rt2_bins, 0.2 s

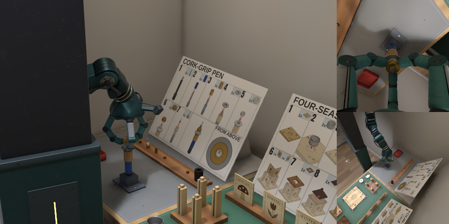R 49 -259 927, 0 1 -100, -36 93 1, 24, tips 0 -21 136, 17 10 135, -18 10 136. Base. Camera -1234 183 1584, 85 -37 -38, -40 -91 0

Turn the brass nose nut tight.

0 128 128 128 128 128 212 212 128 128 128 128 128 128 128 128 128 128 128 128
